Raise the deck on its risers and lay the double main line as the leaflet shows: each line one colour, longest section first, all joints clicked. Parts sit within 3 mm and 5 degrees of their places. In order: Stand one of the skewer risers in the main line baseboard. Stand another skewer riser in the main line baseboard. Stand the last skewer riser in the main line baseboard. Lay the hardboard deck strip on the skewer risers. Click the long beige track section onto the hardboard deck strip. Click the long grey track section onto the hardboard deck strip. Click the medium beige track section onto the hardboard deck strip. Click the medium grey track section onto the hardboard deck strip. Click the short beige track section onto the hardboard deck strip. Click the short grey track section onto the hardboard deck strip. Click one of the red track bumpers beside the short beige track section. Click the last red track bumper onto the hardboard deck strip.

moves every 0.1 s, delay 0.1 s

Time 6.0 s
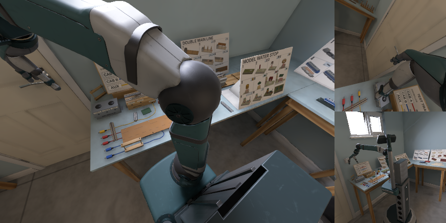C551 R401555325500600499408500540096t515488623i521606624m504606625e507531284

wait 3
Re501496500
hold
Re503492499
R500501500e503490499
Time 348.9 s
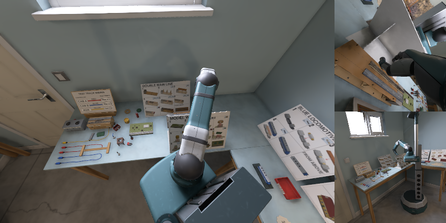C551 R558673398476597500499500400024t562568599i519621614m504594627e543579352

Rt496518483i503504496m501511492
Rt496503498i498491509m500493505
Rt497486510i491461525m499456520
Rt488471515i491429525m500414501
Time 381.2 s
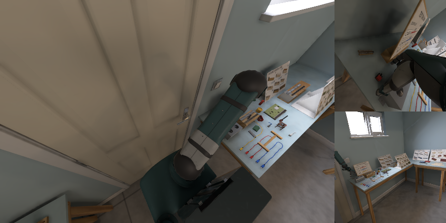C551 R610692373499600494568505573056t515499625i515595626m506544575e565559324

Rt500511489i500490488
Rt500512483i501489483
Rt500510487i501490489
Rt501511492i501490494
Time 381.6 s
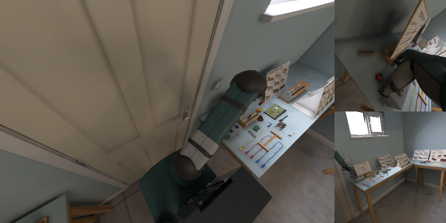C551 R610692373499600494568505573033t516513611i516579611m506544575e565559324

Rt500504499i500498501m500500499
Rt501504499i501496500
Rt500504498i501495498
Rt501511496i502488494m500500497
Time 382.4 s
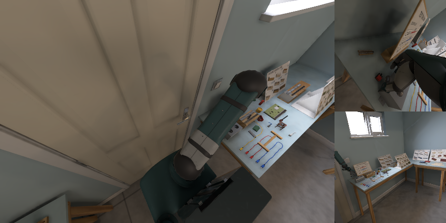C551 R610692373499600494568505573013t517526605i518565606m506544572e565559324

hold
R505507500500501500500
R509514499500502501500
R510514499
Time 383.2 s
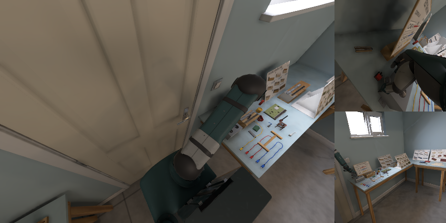C551 R614697373498600494570505571019t517523607i517571608m506544574e569564326

hold
R500507500
R499514499
R498517499
R499517500
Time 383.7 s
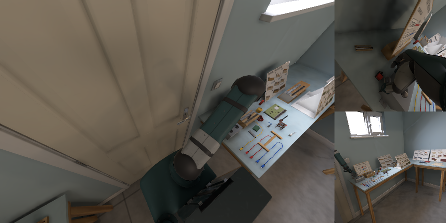C551 R614701372498600494570505571019t517523607i517571608m506544574e570567327

R499518500
R499517500
R500516500
R500514500
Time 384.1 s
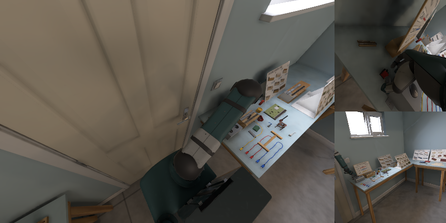C551 R613708372498600494570505571019t517523607i517571608m506544574e572572329

R500510499
R500505499
R500502500
hold
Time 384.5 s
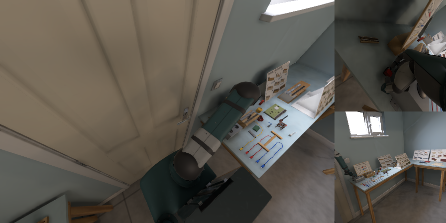C551 R613712372498600494570505571019t517523607i517571608m506544574e574575331

hold
hold
Rt501505500i501495500
hold
Ri500495500
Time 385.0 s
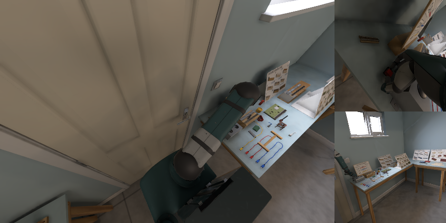C551 R613712372498600494570505571016t517525607i517569608m506544574e574576331

Ri500495500
Rt500501500i500495500
Rt500497500i501495500
Ri501495500
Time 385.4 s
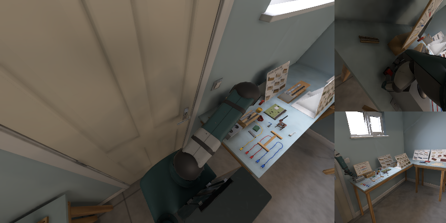C551 R613712372498600494570505571010t518528607i518563608m506544574e574576331

Ri501495500
Rt499498500i500495500
Ri500495500
Ri500495500
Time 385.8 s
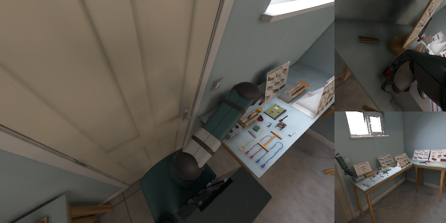C551 R613712372498600494570505571010t517525607i518557608m506544574e574576331

Ri501494499
Rt500503499i500498498m500500499
Rt501505499i501497499m500500501
Rt501502500i500499500
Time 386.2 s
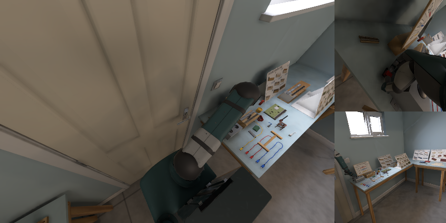C551 R613712372498600494570505571007t517525606i519553607m506543574e574576331

Ri500497499m500500499
Rt500502499i501495497m500500497
hold
Rt500504498i501494497m500500497
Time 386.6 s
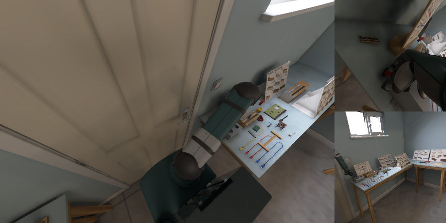C551 R613712372498600494570505571006t518527607i519552608m506543572e574576331

Rm500500497
Rm500500497
Ri501494497m500500497
hold
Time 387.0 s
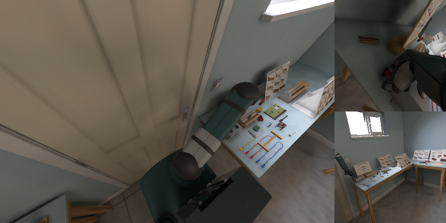C551 R613712372498600494570505571005t518528607i519553608m506544569e574576331

R500499500t499503498m500500497
R499497501
R497495503m500500497
R494493506500499500500
R491494509500497500500
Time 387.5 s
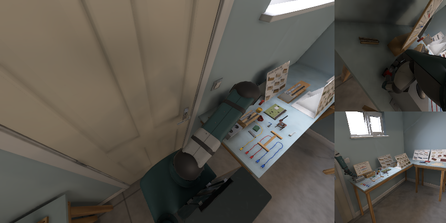C551 R613711373498600494570505571005t517528607i519553609m506544565e573575331

R489496511500497500500t500502498m500501498
R489499511500497500500
R489501511500497500500
R489504511500497500500
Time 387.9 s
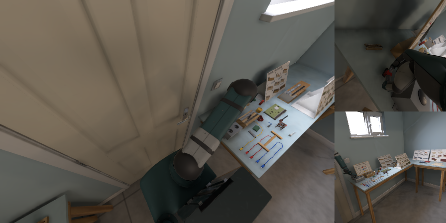C551 R609709377499600494567505574005t517528607i519553609m506544563e571573332

R490507510500497500500
R493507507
R497505504500499500500
R499502502
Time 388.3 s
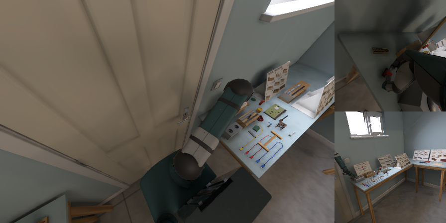C551 R605712381499600494564505577006t517528607i519553609m506545563e569575335

hold
hold
hold
Rt500501499i501497498
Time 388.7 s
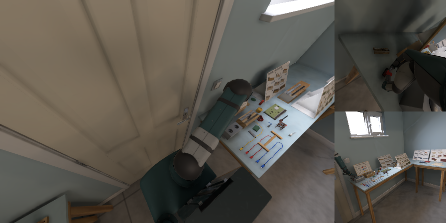C551 R605712381499600494563505577006t517528607i519553609m506545563e569576336

Rt499500500i500499500
Rt500498500i500502500
Rt499496500i499504500
Rt499490500i498517499m500499503
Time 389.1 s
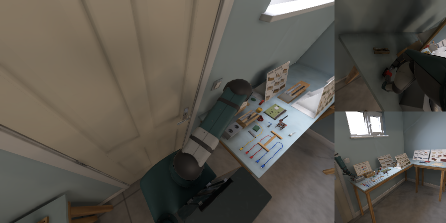C551 R605712381499600494563505577008t517526607i519554609m506545563e569576336

Rt498489501i498519499m500499506
Rt500496499i499513499m500500507
Rt501503499m500500506
Rt501506499m500500506
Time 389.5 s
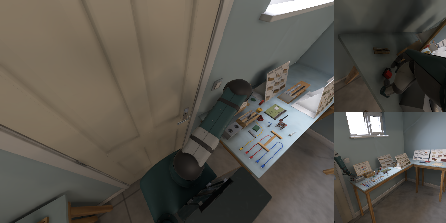C551 R605712381499600494563505577025t516517607i517572608m506544569e569576336

hold
hold
R500496500
R500492500
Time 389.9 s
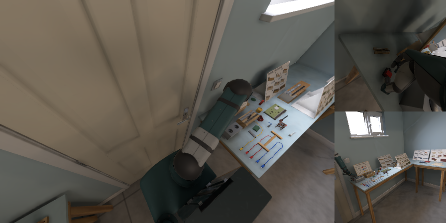C551 R605712381499600494563505577020t517522606i517572608m506544574e569575335

R500487500
R500484500
R500484502499498499500
R500486506499496498500
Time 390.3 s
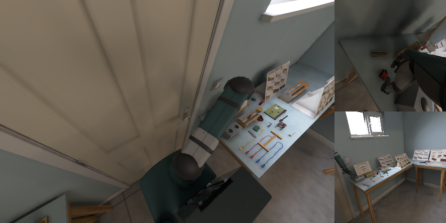C551 R605706381499600494563505577020t517522606i517572608m506544574e568572334

R500488511499493496500
R500490515499491495500
R499492518498489494500
R499493520498488493500
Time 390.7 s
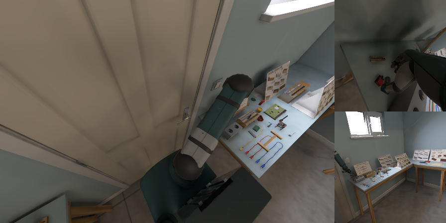C551 R606702386506600493554503584020t517522606i517572608m506544574e565569334

R500495520498488493500
R500497519498488493500
R499499519498489493500
R499500518499490493500
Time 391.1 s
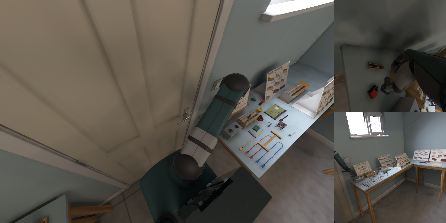C551 R606700396519598492537501593020t517522606i517572608m506544574e563571337

R499502516499491494500
R499503514499492495500
R499506509499494496500
R500507506500496497500
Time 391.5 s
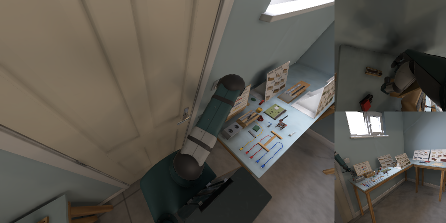C551 R606701401527596492527500596020t517522606i517572608m506544574e562573339

hold
hold
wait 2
R500500501
R500504501
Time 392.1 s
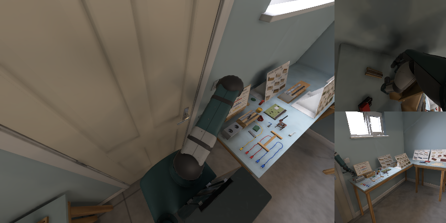C551 R607702402529596493524500597020t517522606i517572608m506544574e562575340

R500511500
R500518500
R500523500
R500523500
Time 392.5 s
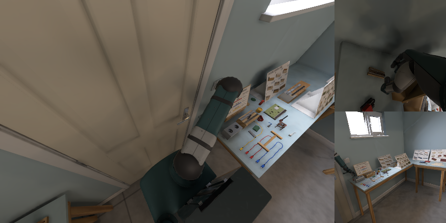C551 R607706402528596493524500597020t517522606i517572608m506544574e563578342

R500518500
R499513499
R500507500500500500500
R500503500
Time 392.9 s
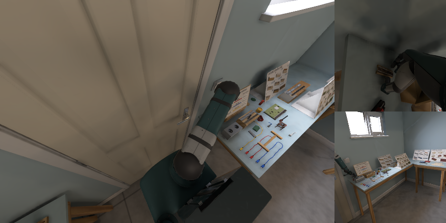C551 R607715402528596493524500597020t517522606i517571607m506544574e565585344

hold
Rt500499500
Rt500501499i500498500m500500499
Rt500503499i500496499m500500497
Rt500504499i500495499
Rt500504499m500500497
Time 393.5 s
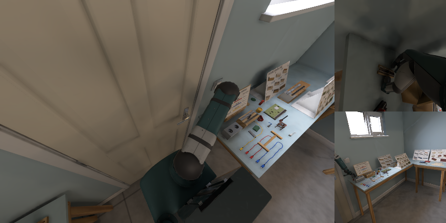C551 R607715402528596493525500597016t517525605i517568606m506544571e565585344

R500499500t500504500i500497500m500500497
R500499500i500497500m500500497
Rm500500497
Ri500499501m500500497
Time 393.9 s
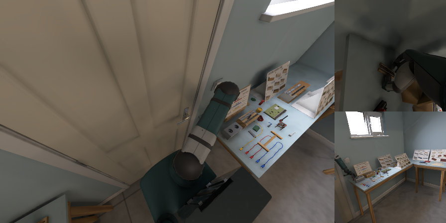C551 R606715402528596493524500597011t517528606i518565606m506544568e565585344

R500500500t501500500
Rt501501500i500499500
Rm500500501
Ri500498500
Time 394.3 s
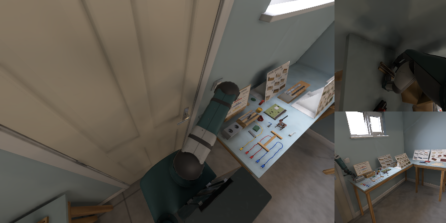C551 R606715402528596493524500597010t517529606i518564607m506544566e565585344

Rt500501500
hold
hold
R501501500499498498500t500501500
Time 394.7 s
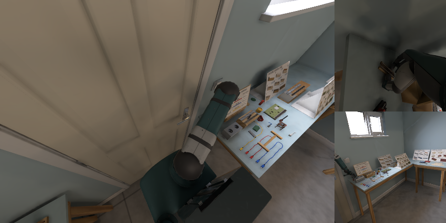C551 R606715402528596493524500597009t517529606i518564607m506544567e565585344

R501501500499496497500i500499500
R501501500499497497500t500499500i500501500
Rt500497500i500503500
hold
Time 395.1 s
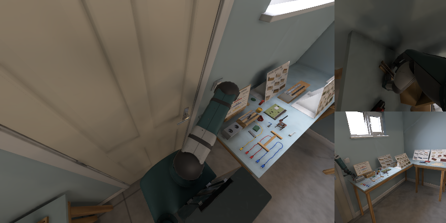C551 R607715402532595493520500598009t518529606i518564607m506544567e565585344

hold
Rt500505500i500496501m500500507
Rt500505500i500496501
hold
Rt500499500i500500501
